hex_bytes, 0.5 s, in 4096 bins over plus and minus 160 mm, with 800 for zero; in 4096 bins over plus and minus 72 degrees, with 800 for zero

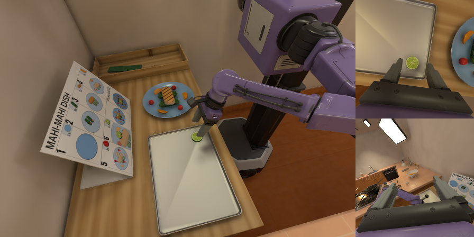R 75 39 633, -12 7 -99, -99 10 13, 94. L 46 519 390, -37 93 -7, -19 0 98, 62. Camera 593, -5 77 64, 100 7 0

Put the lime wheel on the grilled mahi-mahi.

8008008008008008000007EE8048C7800800800568
